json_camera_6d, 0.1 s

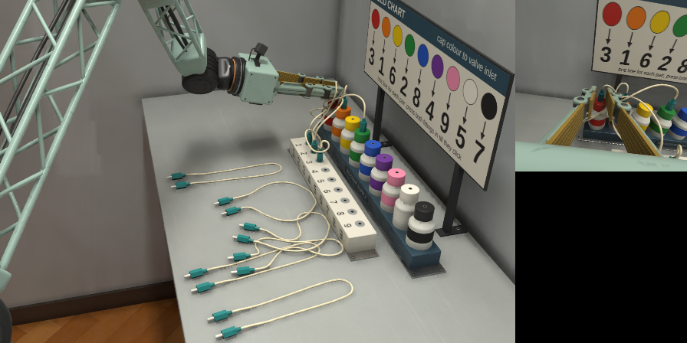R 183 -207 1497, 94 9 32, 23 52 -82, 26. Base. Camera 1630, -1 -84 -54
{"arm": {"position": [0.183, -0.207, 1.497], "rotation": [0.238, -0.850, -0.470, 0.234, 0.520, -0.821], "gripper": 0.026}, "base": [0.000, 0.000, 0.000]}

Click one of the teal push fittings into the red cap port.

{"arm": {"position": [0.181, -0.209, 1.495], "rotation": [0.240, -0.850, -0.469, 0.234, 0.520, -0.822], "gripper": 0.026}, "base": [0.000, 0.000, 0.000]}
